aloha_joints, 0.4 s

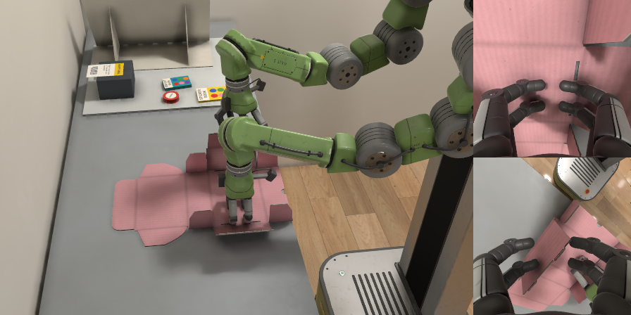R joints -12 2 60 54 111 164 -7, 514 -81 106, -6 8 -100, -60 79 10, 48, tips 18 -32 131, 18 32 131, -18 32 131, -18 -29 130. L joints -12 5 47 49 136 125 58, 545 98 0, 1 0 -100, 1 100 0, 19, tips 18 17 131, 18 -17 130, -18 -18 131, -18 18 131. Torso joints 706. Base. Camera 668 1069 987, -9 -77 -63, -99 12 0
[-0.210, 0.082, 0.824, 0.851, 2.374, 2.182, 1.008, 0.15, 0.018, 0.017, 0.131, 0.018, -0.017, 0.130, -0.018, -0.018, 0.131, -0.018, 0.018, 0.131, -0.212, 0.033, 1.040, 0.947, 1.943, 2.865, -0.124, 0.38, 0.018, -0.032, 0.131, 0.018, 0.032, 0.131, -0.018, 0.032, 0.131, -0.018, -0.029, 0.130, 0.706, 0.000, 0.000, 0.000]

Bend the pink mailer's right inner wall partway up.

[-0.210, 0.089, 0.792, 0.846, 2.395, 2.148, 1.027, 0.27, 0.018, 0.023, 0.135, 0.018, -0.026, 0.135, -0.018, -0.025, 0.134, -0.018, 0.023, 0.134, -0.291, 0.120, 0.911, 0.991, 1.973, 2.843, -0.022, 0.38, 0.018, -0.032, 0.131, 0.018, 0.032, 0.131, -0.018, 0.032, 0.131, -0.018, -0.030, 0.131, 0.705, 0.000, 0.000, 0.000]
